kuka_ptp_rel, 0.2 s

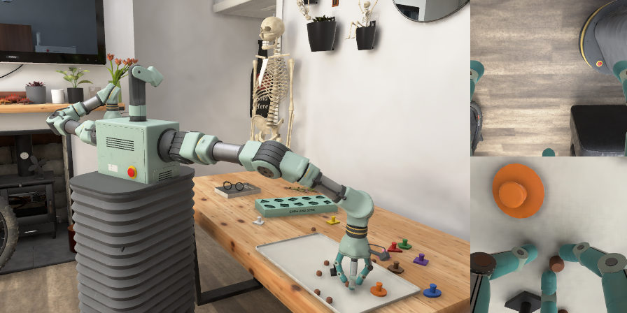R joints 60 102 -108 50 -71 72 -39, 88 -816 20, 0 0 -100, -72 69 0, 28, tips 0 -23 147, 19 11 147, -19 11 146. L joints 150 89 -116 122 -145 165 -128, 276 457 287, 0 0 -100, 0 -100 0, 142, tips 0 82 147, 71 -41 147, -71 -41 147. Torso joints 308. Base. Camera -958 -1070 609, 82 53 -21, 55 -84 2

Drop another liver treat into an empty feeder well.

R: GRIP(25.4)
R: SET_index({index_x -2.3, index_y -1.1, index_z -0.1})
R: SET_middle({middle_x 2.0, middle_y -1.1, middle_z 0.1})
